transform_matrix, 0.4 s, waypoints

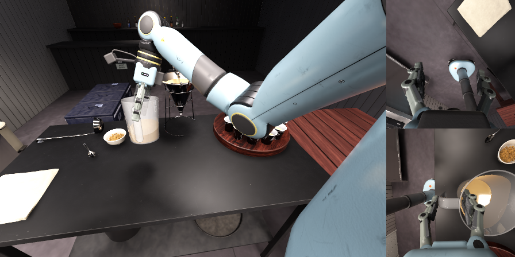R 500 -288 270, 7 42 -91, 72 -65 -24, 52. L 615 241 318, 0 0 -100, 0 -100 0, 104. Camera 124 -70 511, 49 -64 -59, -79 -61 0
right matrix: 0.686 0.725 0.068 0.500 0.641 -0.645 0.417 -0.288 0.346 -0.242 -0.907 0.270; gripper: 0.052
left matrix: 1.000 0.000 -0.001 0.615 0.000 -1.000 0.000 0.241 -0.001 0.000 -1.000 0.318; gripper: 0.104

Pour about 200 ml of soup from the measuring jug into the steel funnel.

right matrix: 0.858 0.495 0.136 0.514 0.387 -0.797 0.464 -0.294 0.338 -0.346 -0.875 0.313; gripper: 0.042
left matrix: 1.000 0.000 0.000 0.615 0.000 -1.000 0.000 0.241 0.000 0.000 -1.000 0.318
